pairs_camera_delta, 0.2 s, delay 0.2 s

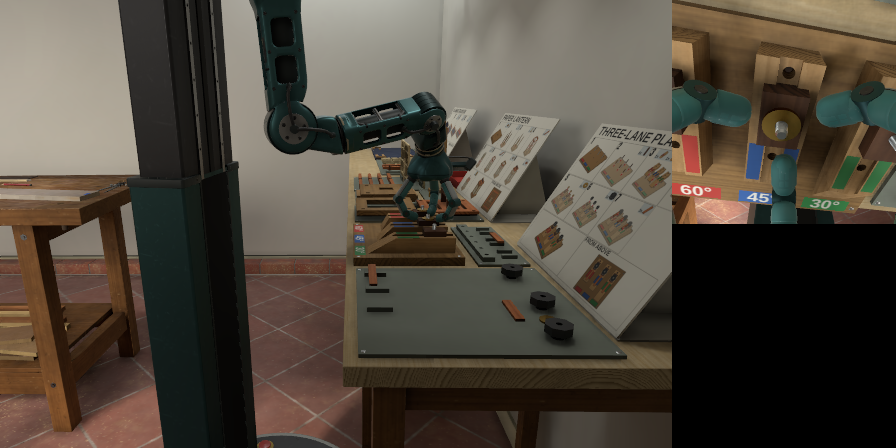R 203 -9 1027, 2 96 27, -37 25 -89, 47, tips 0 -32 136, 27 16 136, -27 16 136. Base. Camera 321, -1 -96 -26

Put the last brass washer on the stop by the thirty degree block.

position x=+12 y=-10 z=-50 rotation rx=+0.3 ry=+9.6 rz=+2.8 grip=+1 thumb thumb_x=+0 thumb_y=+0 thumb_z=+0 index index_x=+0 index_y=+0 index_z=+0 middle middle_x=+0 middle_y=+0 middle_z=+0 | base forward=+0 left=+0 turn_left=+0.0
